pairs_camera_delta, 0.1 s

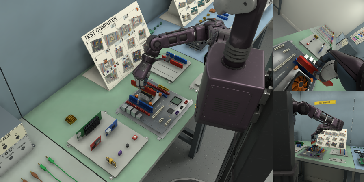R 30 -23 1308, 0 70 72, -60 57 -56, 3, tips 13 31 104, 20 46 105, 6 46 105, -8 35 47, -18 35 43. Base. Camera 1043, 0 -70 -72

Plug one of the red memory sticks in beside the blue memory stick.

position x=-19 y=+48 z=-3 rotation rx=-0.2 ry=+0.0 rz=+0.2 grip=-3 thumb thumb_x=+1 thumb_y=+10 thumb_z=-4 index index_x=-1 index_y=-5 index_z=-2 middle middle_x=-1 middle_y=-6 middle_z=-3 ring ring_x=-1 ring_y=+1 ring_z=+0 little little_x=+0 little_y=+0 little_z=+0 | base forward=+0 left=+0 turn_left=+0.0
